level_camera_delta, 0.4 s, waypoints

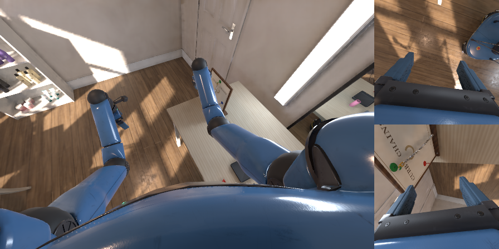R 100 615 678, 19 87 46, -82 39 -41, 94. L -379 670 418, 4 99 10, 55 6 -83, 94. Base. Camera 940, 0 86 50, 100 0 0

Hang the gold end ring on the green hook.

R496500498499501501500 L501500500 B500500500
